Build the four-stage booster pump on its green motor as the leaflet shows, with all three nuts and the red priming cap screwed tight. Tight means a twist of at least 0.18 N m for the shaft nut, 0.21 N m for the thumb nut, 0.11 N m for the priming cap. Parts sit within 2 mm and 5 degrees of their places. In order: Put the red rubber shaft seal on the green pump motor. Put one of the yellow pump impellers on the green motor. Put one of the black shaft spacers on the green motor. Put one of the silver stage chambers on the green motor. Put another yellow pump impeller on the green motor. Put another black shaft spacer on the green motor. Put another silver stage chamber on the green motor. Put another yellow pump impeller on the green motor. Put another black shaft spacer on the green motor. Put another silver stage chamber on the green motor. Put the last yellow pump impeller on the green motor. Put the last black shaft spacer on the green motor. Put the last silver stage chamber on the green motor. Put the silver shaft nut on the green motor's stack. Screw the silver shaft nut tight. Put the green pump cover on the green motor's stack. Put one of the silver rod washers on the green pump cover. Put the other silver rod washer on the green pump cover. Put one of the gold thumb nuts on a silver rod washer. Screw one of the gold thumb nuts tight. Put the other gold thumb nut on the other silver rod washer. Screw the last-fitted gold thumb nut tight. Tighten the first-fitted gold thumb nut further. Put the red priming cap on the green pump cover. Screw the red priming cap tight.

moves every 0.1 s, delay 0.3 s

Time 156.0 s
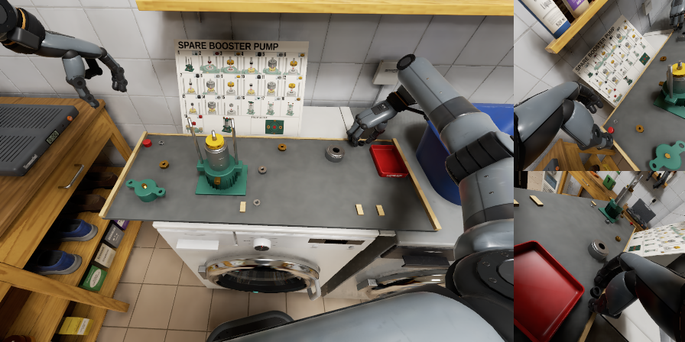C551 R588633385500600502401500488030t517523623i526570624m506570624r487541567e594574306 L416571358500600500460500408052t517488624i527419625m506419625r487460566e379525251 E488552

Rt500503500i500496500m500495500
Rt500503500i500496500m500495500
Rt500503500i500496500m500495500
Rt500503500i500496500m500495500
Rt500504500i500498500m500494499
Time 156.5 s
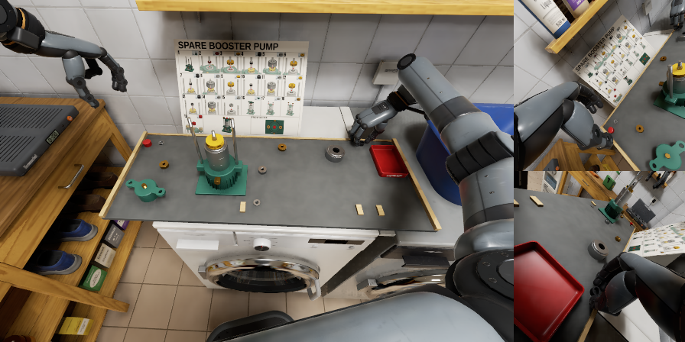C551 R588633385500600502401500488018t517528623i525563624m506562625r487541567e594574306 L416571358500600500460500408052t517488624i527419625m506419625r487460566e380525251 E488552

R500500500t500499500i500501500m500494499
R500498500m500494500
R498490499500501500500t500504499i500498499m500499499e507495497
R495480498500502500500t501511498i500494499m500497498r500500498e513492492
R485472495500504500500t501514496i499493498m500498497r500500497e520491486
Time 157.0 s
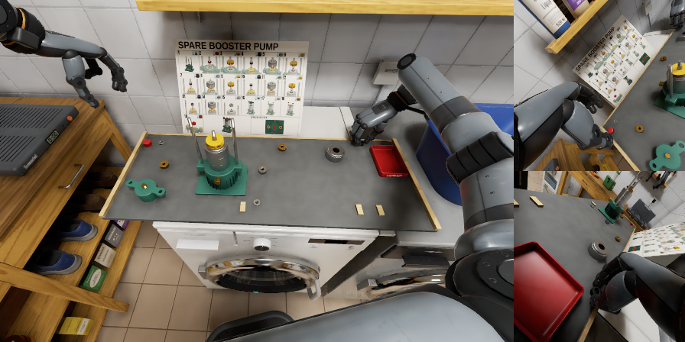C551 R588633385500600502401500488013t517529624i525561625m506556625r487541567e594574306 L416571358500600500460500408052t517488624i527419625m506419625r487460566e380525251 E488552

R475470491500506500500t501510498i500495499
R467468489500507500500t501510497i499493498m500496498r500500497
R461468487500508500500t502511497m500495498r500500497
R458469486500510501500t502512496i499491497
R458470486500510501500t502514496m500494498r500500497
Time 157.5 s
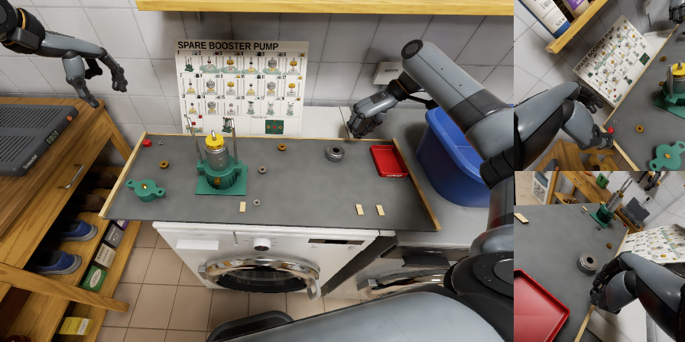C551 R580621382501600502400501495009t516533623i525561625m506555624r487541564e602570299 L416571358500600500460500408052t517488624i527419625m506419625r487460566e379525251 E488552

R457470486500510501500i499491497
R456472485500511501500t501510497m500495498r500500497
R456473485500512501500i500497499r500501497e506485494
R456473485500512500500t499495503i500500502m500501502r500500507
R455474486500512500500t499496503
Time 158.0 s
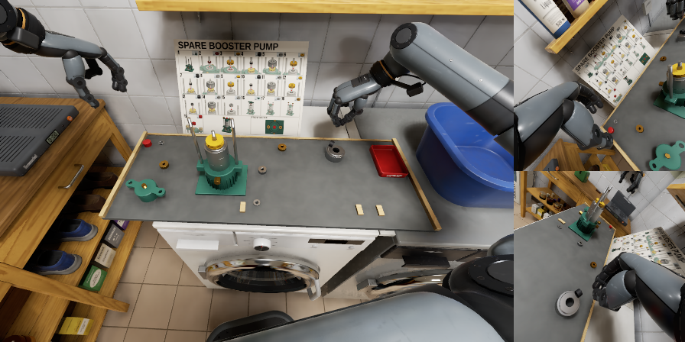C551 R557604374501600502401501513000t518543620i524554623m506551622r487541560e610564291 L416571358500600500460500408052t517488624i527419625m506419625r487460566e379525251 E488552

R455475485500512501500t499497503i500499501
R454476485500512501500t500502501i500496500r500500503
R454477485500512501500t500501500i500499500
R453478485500512501500t501507497i500496498m500496498r500500499
R453479484500512500500t501513495i499493497m500493497r500500497
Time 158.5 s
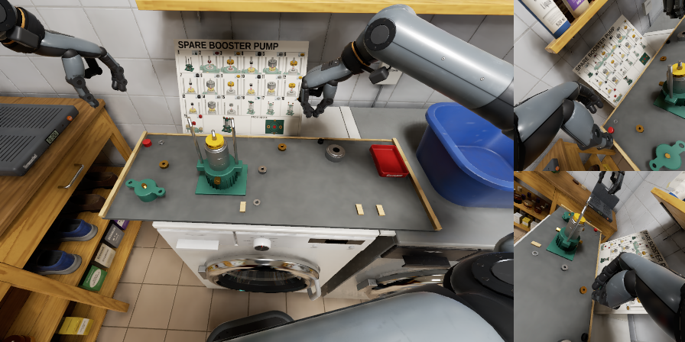C551 R533590366502600502407501536000t517539624i524554625m506551624r487541566e611558291 L416571358500600500460500408052t517488624i527419625m506419625r487460566e380525251 E488552

R453480484500512500500t502515494i499492497m500493496
R452481484500511501500m500494497r500500497
R451484484500511501500r500500497
R451487484500510500500t502513495r500500497
R450492483500509500500r500500497
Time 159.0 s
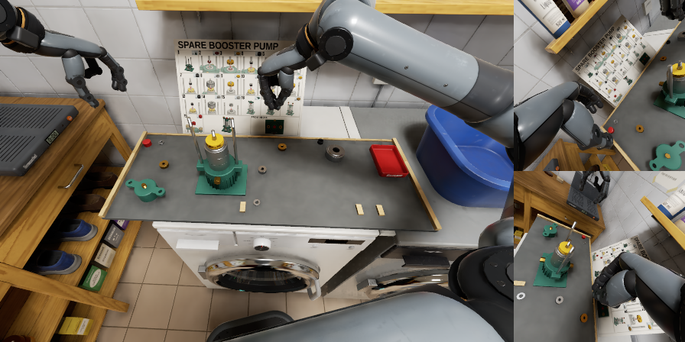C551 R507579358502600502417501555000t517542622i524552624m506549623r487540564e603557301 L416571358500600500460500408052t517488624i527419625m506419625r487460566e380525251 E488552

R451498484500509500500r500500497
R458508486501508501500
R469517489501506501500r500501498
R483521493500504500500r500501498e487506505
R494520497500502500500
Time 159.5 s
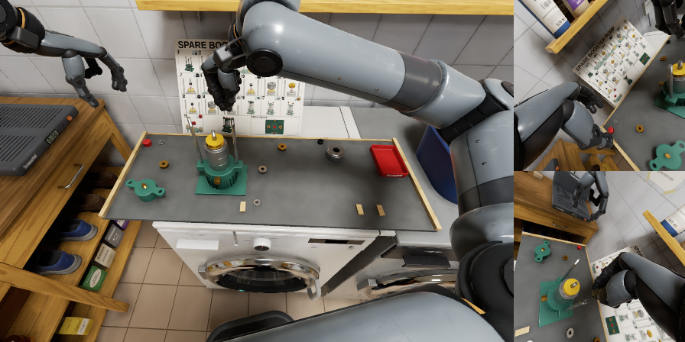C551 R481575349502600501428501569000t517542622i524552624m506549623r487540559e584557316 L416571358500600500460500408052t517488624i527419625m506419625r487460566e380525251 E488552

R499512499r500501499
R500504500r500501499
Rr500501499
hold
R501498500
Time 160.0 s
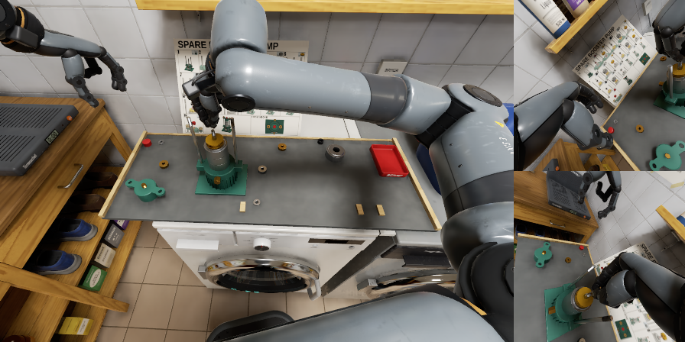C551 R474583347502600501432500573000t517542622i524552624m506549623r487542557e577560318 L416571358500600500460500408052t517488624i527419625m506419625r487460566e379525251 E488552

R504488502500498500500t501505498i500499499m500502500r500499502
R509477504500496500500t500491500i501511500m500513501r500499505
R522478510499493499500t500482501i501515501m500521502r500500507
R535485517499491499500t500481501i501513500m500518501r500500507
R543497521500489500500t500487501i501510500r500499505
R546509522500488500500m500504500r500498504
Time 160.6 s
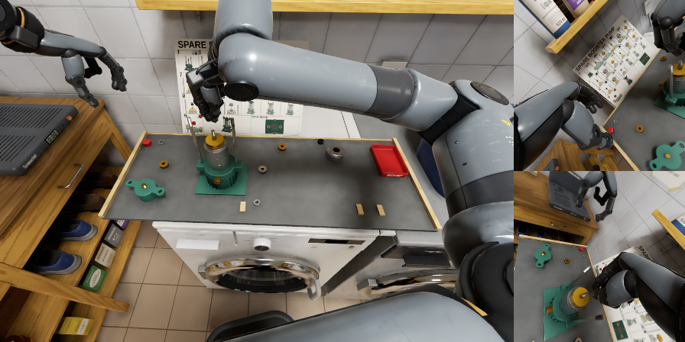C551 R476578348502600501430500571000t517542622i524554624m506552623r487542558e578558318 L416571358500600500460500408052t517488624i527419625m506419625r487460566e380525251 E488552

R546517522500487500500r500499502
R544520522500486500500e527502479
R542523521499486500500
R542525521499486500500
R542527520500485500500
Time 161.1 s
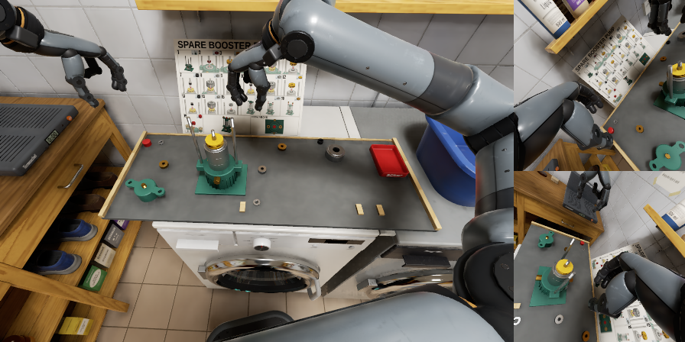C551 R498578358502600502416501555031t517523624i526570624m506570625r487540567e594559309 L416571358500600500460500408052t517488624i527419625m506419625r487460566e379525251 E488552

R541528520500485500500
R540529520500485500500
R539530519500485500500
R538531519500485500500
R537533518500486500500
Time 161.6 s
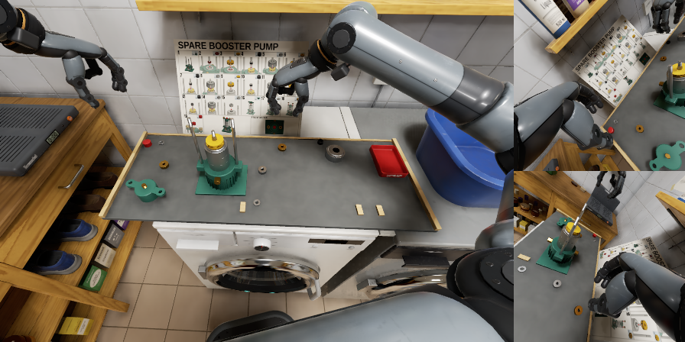C551 R520592370501600502405501530031t517523624i526570624m506571625r487540567e603562301 L416571358500600500460500408052t517488624i527419625m506419625r487460566e379525251 E488552

R536535518500487500500
R535536517501488500500
R531535515501489500500
R526533512500491499500
R518528508500493499500
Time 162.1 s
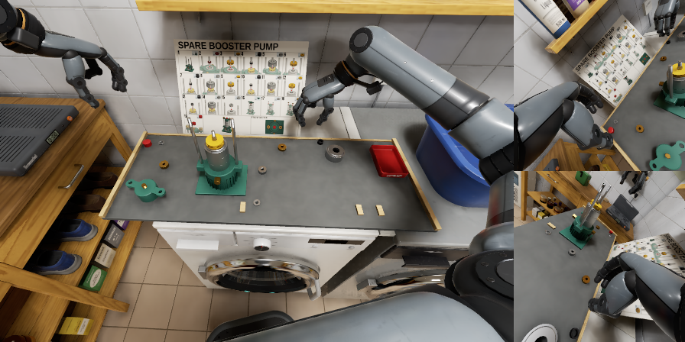C551 R541610380500600502400500504031t517523624i526570624m506571625r487540567e601569301 L416571358500600500460500408052t517488624i527419625m506419625r487460566e379525251 E488552

R510522505500496499500
R504512502
hold
hold
R501499500
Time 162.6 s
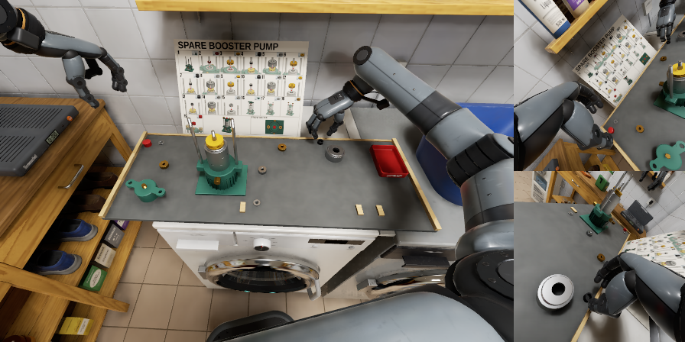C551 R554626386500600502401500489031t517523624i526570624m506571625r487540567e594574305 L416571358500600500460500408052t517488624i527419625m506419625r487460566e379525251 E488552

R500501501501499500500e501496500
R500506501
R500510501
R500512500
R500511500
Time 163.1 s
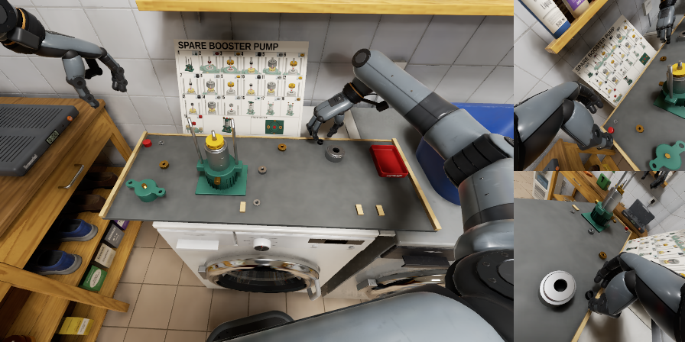C551 R554628386500600502401500488031t517523624i526570624m506571625r487540567e594574306 L416571358500600500460500408052t517488624i527419625m506419625r487460566e379525251 E488552

R500510500
R500507500
R500503500
hold
hold
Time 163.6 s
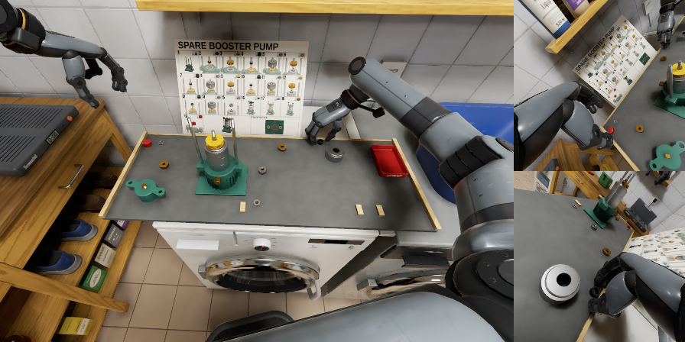C551 R554633386500600502401500488031t517523624i526570624m506571625r487540567e593576306 L416571358500600500460500408052t517488624i527419625m506419625r487460566e379525251 E488552

R500501500t500503500i500498500m500497500
R500499500t500506500i500496500m500495500
Rm500495500
Rt500505500i500496500m500494500
Rt500504500i500496500m500494500
Rt500504500i500496500m500494499
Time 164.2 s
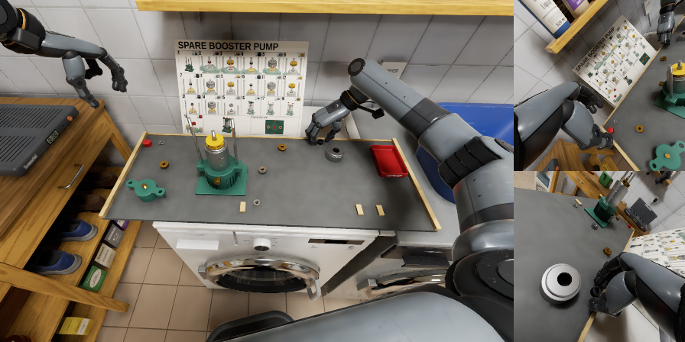C551 R554633386500600503401500488025t517526624i525568624m506568625r487540567e593576306 L416571358500600500460500408052t517488624i527419625m506419625r487460566e379525251 E488552

Rt500504500i500496500m500493499
Rt500504500i500496500m500494499
Rt500499500i500501500m500494500
Rt500499500i500501500m500494500
R501500501m500493499
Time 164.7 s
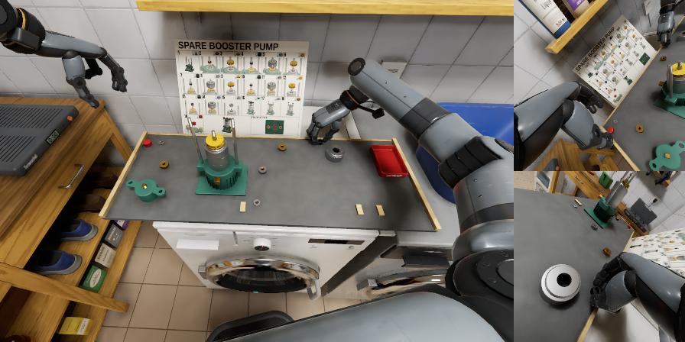C551 R554633386500600503401500488014t517532624i525563625m506562625r487540567e593576306 L416571359500600500460500408052t517488624i527419625m506419625r487460566e380525251 E488552

R501498501499501500500m500492499
R500491500499502500500t500505499i500498500m500496498
R497481499500503500500t501511497i500495498m500494496r500500498
R489472495501506499500t502517495i499493498m500493496r500500497
R481467490501510499500t501512497i500496499m500495497
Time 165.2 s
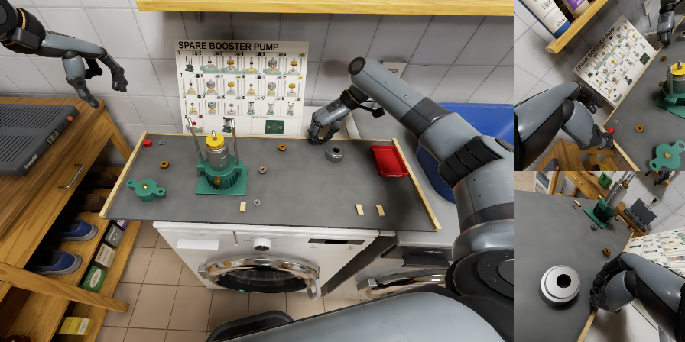C551 R554632386500600502401500488013t517530624i525563625m506557626r487540567e593576306 L416571358500600500460500408052t517488624i527419625m506419625r487460566e380525251 E488552

R474465486500513500500i500496499m500494497r500500497
R470465484500515500500t500512496i500494498r500500497
R467465484500517500500t501513496i499493498m500492497e514484491
R467467484500518501500t501514495m500492496r500500497e512483492
R467469484500517501500
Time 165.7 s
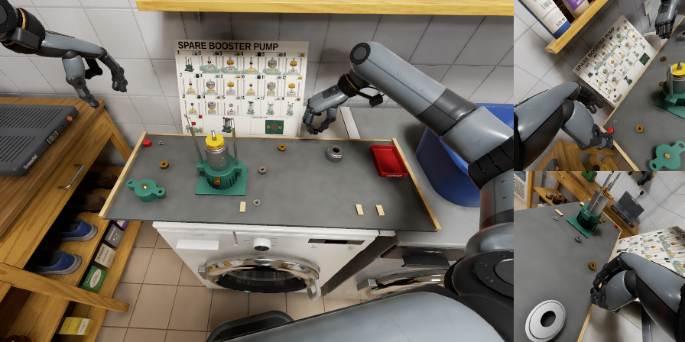C551 R544616382501600502400501506009t517534623i525562624m506556625r487540563e600571302 L416571359500600500460500408052t517488624i527419625m506419625r487460566e380525251 E488552

R468471484500517501500r500500497
R468473484500518501500
R469474485500518500500
R469475484499517500500t500514496r500501499
R468475484500517501500
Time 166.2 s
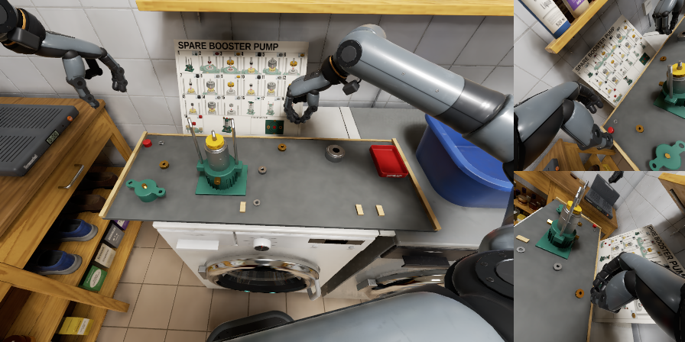C551 R527599373502600503407501537008t517534623i525562624m506556625r487540559e605564298 L416571358500600500460500408052t517488624i527419625m506419625r487460566e380525251 E488552

R467477484500518501500
R467477484500518501500r500501499
R466478483500517500500
R464478482500517500500
R461479481500518500500
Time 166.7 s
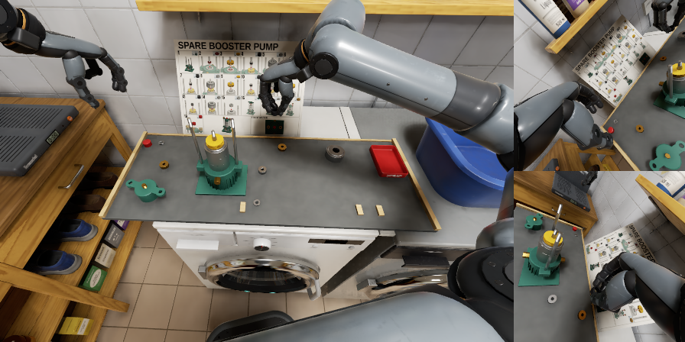C551 R509586364502600502425500566009t517534623i525561624m506556625r487541557e602560301 L416571358500600500460500408052t517488624i527419625m506419625r487460566e379525251 E488552

R459482480500518500500
R457487479500517500500
R457493479500516500500
R464506482500513500500e461495516
R473518487500510500500
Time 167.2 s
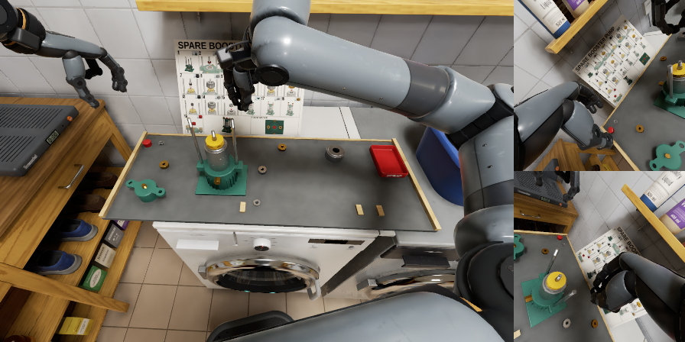C551 R489576354502600501450500587008t517534623i525561624m506556625r487542557e587558314 L416571358500600500460500408052t517488624i527419625m506419625r487460566e379525251 E488552

R486521493500507501500
R495519497500504501500
R500512499t500512496m500494497r500501500
Rt500509497i500495498m500495498
hold
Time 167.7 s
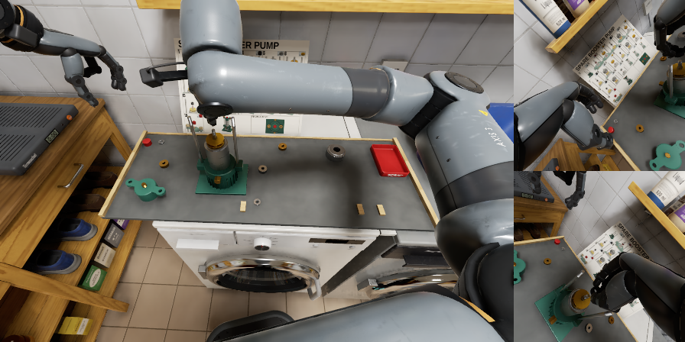C551 R474581347502600500468500595008t517534623i525561624m506556625r487542557e570557321 L416571358500600500460500408052t517488624i527419625m506419625r487460566e380525251 E488552

hold
R500502498501500500500i500496499
R501505497
hold
R500502500
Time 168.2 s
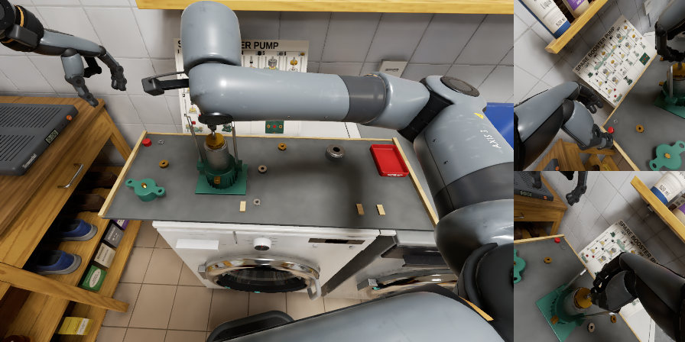C551 R474583347502600501469500595009t517533623i525561624m506557625r486543557e569559321 L416571358500600500460500408052t517488624i527419625m506419625r487460566e380525251 E488552

R500504500
R500507500
R500510500
R500513500
R500512499
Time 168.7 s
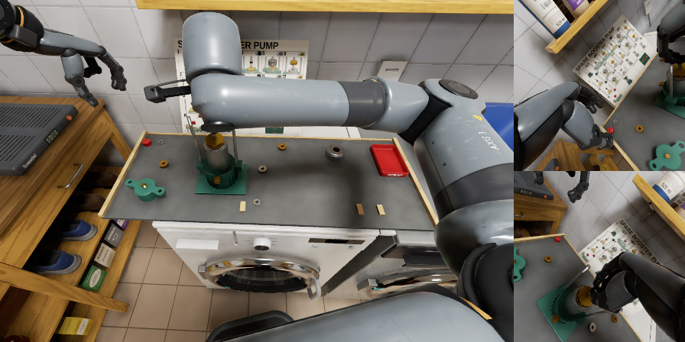C551 R474585346502600501469499595009t517534623i525562624m506557625r486543557e570560321 L416571358500600500460500408052t517488624i527419625m506419625r487460566e380525251 E488552

R500508499499500500500
R500505500
R500504500
hold
hold
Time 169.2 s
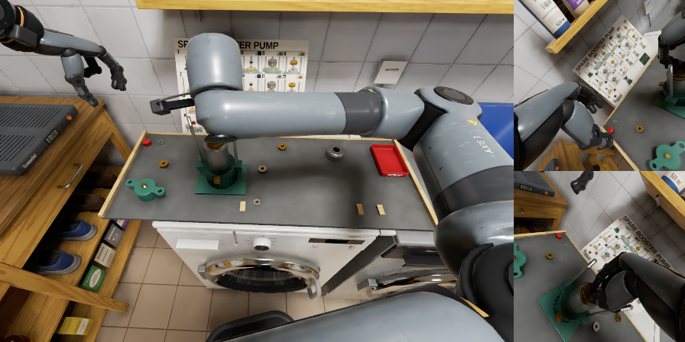C551 R474591346502600500469500595009t517534623i525562624m506557625r486543557e570562320 L416571358500600500460500408052t517488624i527419625m506419625r487460566e380525251 E488552

hold
Rt500505499i500497499m500497499
Rt500499500i500499500m500499500
Ri500501500m500501500
Rt500499500i500502500m500502500
Rt500499500i500503500m500503500
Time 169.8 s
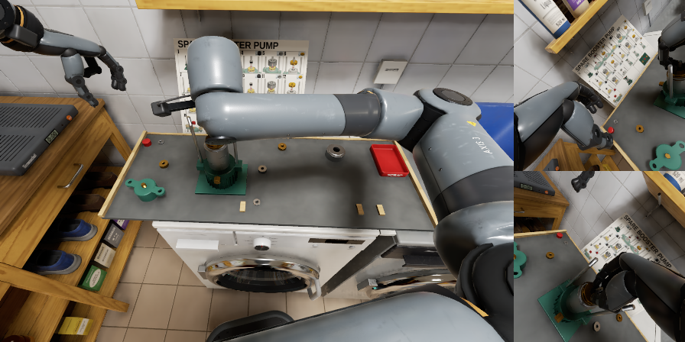C551 R474591346502600500469500595009t517533623i525562624m506557625r486543557e570563320 L416571358500600500460500408052t517488624i527419625m506419625r487460566e380525251 E488552

Rt500498500i500503500m500503500
Rt500492500i501509500m500513499r500499504
Rt500486500i501513500m500517499r500499505
Rt500483500i502517500m500519499r500499505
Rt500481500i502518500m500518500r500499505
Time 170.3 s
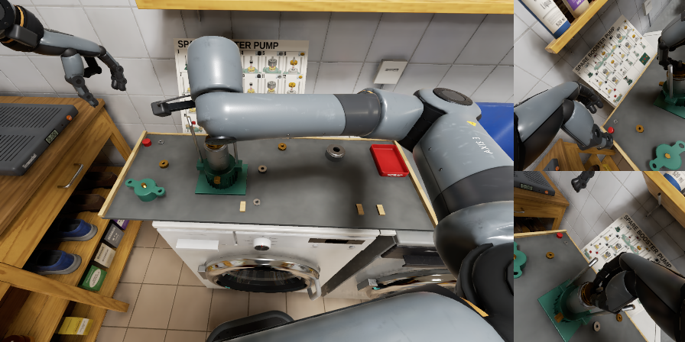C551 R474591346502600500469500595015t517531624i525565624m506560625r486543557e570563320 L416571358500600500460500408052t517488624i527419625m506419625r487460566e380525251 E488552

Rt500483500i502516500m500516500r500499504
Rt500489500i501509500r500499504
Ri500502500m500505500
hold
Ri500499500
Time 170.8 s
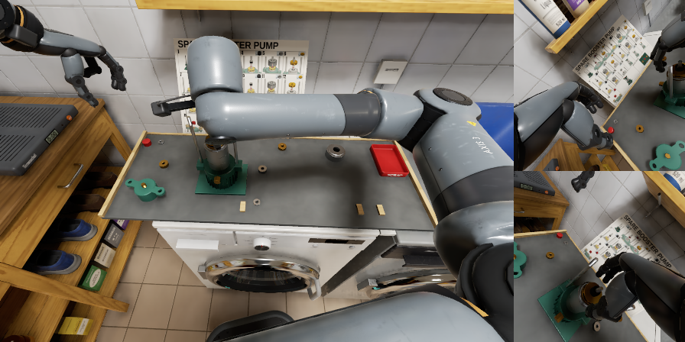C551 R474591346502600500469500595063t516508624i527589625m506586625r487541564e570563320 L416571358500600500460500408052t517488624i527419625m506419625r487460566e380525251 E488552

hold
R502494500500501500500
R504483501
R513482506500502499500
R528492513499504498500
R539502518499506499500e529498489
